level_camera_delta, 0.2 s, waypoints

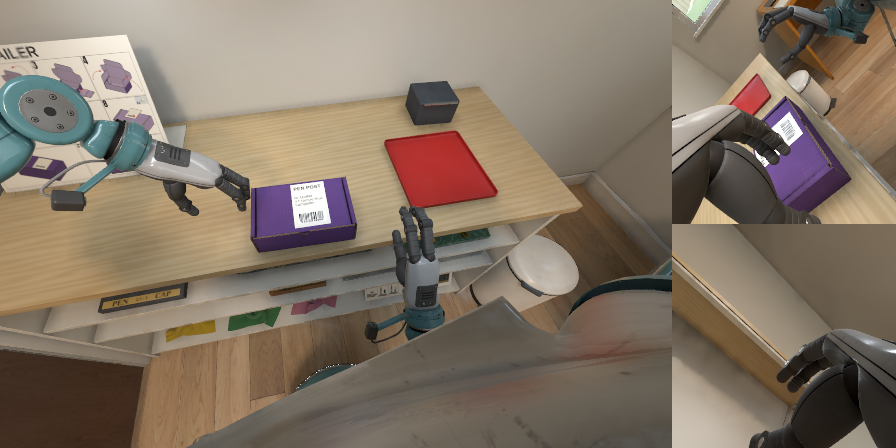R 115 387 241, -14 0 99, 6 -100 1, 57, tips 15 11 125, 21 83 125, 4 83 125. L -208 372 272, -1 100 5, -98 0 -20, 67, tips 15 -6 125, 22 -88 126, 4 -88 125. Base. Camera 528, 0 85 53, 100 0 0

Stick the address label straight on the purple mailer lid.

R501500499500500500501t500500500i500500500m500500500 L500500500500500500501t500500500i500500500m500500500 B500500500
